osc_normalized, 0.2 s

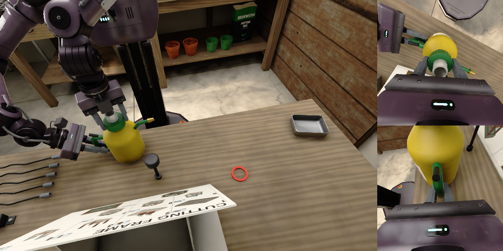R 457 -128 824, 2 79 -61, 100 -3 0, 16. L 458 -53 944, 0 0 -100, -33 94 0, 58. Base. Camera 891 125 1375, -64 7 -76, 18 98 -6

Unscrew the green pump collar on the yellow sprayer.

[0.000, 0.000, 0.000, 0.000, 0.000, 0.000, 1.00, -0.003, 0.000, 0.000, 0.001, 0.000, 0.502, 0.11, 0.000, 0.000, 0.000]
